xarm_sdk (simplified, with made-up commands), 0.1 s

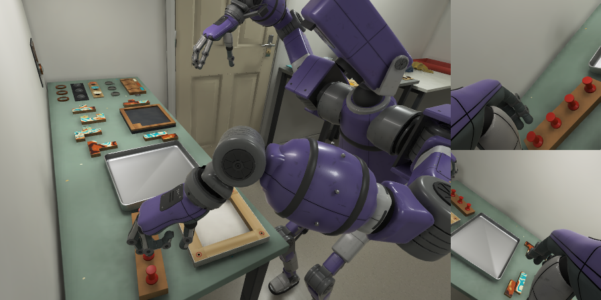R 372 -361 278, 0 0 -100, 100 0 0, 96, tips 15 -12 123, 21 106 124, 4 106 125, -13 107 122. L 699 65 98, -1 0 -100, -92 40 1, 41, tips 15 -18 124, 24 -73 125, 6 -74 125, -10 -40 66. Base. Camera 794 345 481, -49 -69 -53, -85 52 10
right.set_servo_cartesian([372.4, -361.4, 277.5, 179.9, 0.0, 90.0])
right.set_gripper_position(850)
right.move_thumb(14.9, -12.1, 123.1)
right.move_index(21.1, 105.7, 124.2)
right.move_middle(3.9, 106.3, 125.3)
right.move_ring(-12.5, 106.7, 121.6)
left.set_servo_cartesian([698.8, 65.1, 98.4, 179.4, 0.0, -113.5])
left.set_gripper_position(364)
left.move_thumb(15.3, -17.8, 124.4)
left.move_index(23.8, -73.4, 125.3)
left.move_middle(5.8, -74.2, 125.3)
left.move_ring(-10.0, -40.3, 65.8)
base.move(0.0, 0.0, 0.0)

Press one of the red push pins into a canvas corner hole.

right.set_servo_cartesian([372.3, -361.6, 277.4, 179.9, 0.0, 90.0])
right.move_thumb(14.9, -12.0, 123.1)
left.set_servo_cartesian([722.1, 65.9, 77.2, 180.1, -0.1, -117.7])
left.set_gripper_position(319)
left.move_thumb(15.2, -22.6, 123.9)
left.move_index(23.3, -71.3, 125.4)
left.move_middle(5.8, -71.8, 124.8)
